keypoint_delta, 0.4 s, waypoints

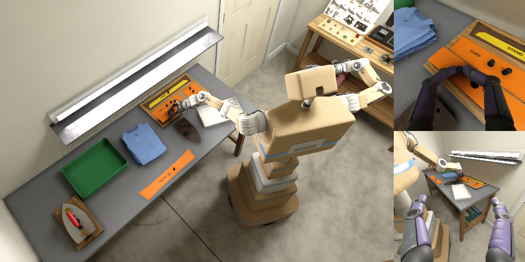R 722 1353 1228, -98 17 -14, -13 4 99, 126, tips 0 -74 146, 0 74 147. L -198 1622 1128, -76 64 6, 7 0 100, 7, tips 0 12 145, 0 -11 146. Base. Camera 1684, 0 86 52, 100 0 0

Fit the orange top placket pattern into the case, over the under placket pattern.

R500500500500500500500500500 L499521500500499493501499508t500479488i500532480 B500500500
